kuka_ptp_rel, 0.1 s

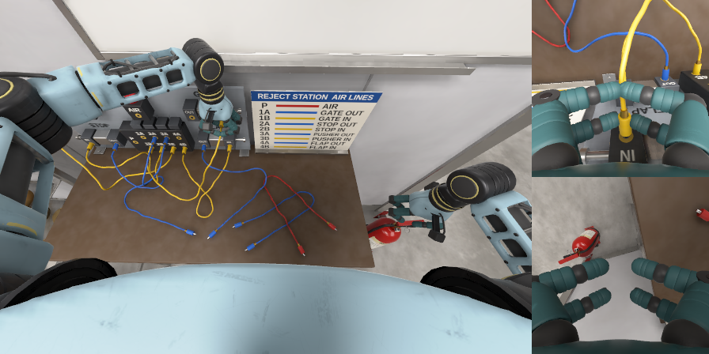R joints -38 51 25 131 55 -95 -55, 287 -386 131, 0 0 -100, 29 96 0, 20, tips 19 -18 109, 19 18 109, -19 18 109, -19 -18 109. L joints 86 34 -95 87 87 -83 -42, 516 140 208, -1 0 -100, 8 100 0, 0, tips 19 5 108, 19 -6 108, -19 -7 108, -19 17 106. Torso joints 837. Base. Head 1 62. Camera 116 0 678, 47 1 -88, 2 -100 0

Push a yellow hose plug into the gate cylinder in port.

R: GRIP(20.4)
L: PTP_REL {A1 -0.01, A2 -0.12, A3 0.04, A4 -0.46, A5 0.04, A6 -0.03, A7 -0.34}
L: GRIP(0.2)
